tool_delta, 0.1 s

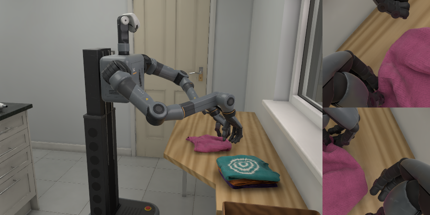R 351 528 1343, -26 96 -13, 86 29 41, 30, tips 17 23 123, 26 70 125, 6 70 125, -15 71 121. L 351 581 1501, -8 100 3, -90 -8 43, 0, tips 18 -43 121, 25 -59 126, 6 -59 125, -13 -50 121. Base. Camera 614, 0 26 97, 100 0 0

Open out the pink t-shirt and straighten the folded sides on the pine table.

R502504499501501503499t500500500i500500500m500500500r500500500 L500500500500500500500t505468482i498527487m500514493r500500500 B500500500
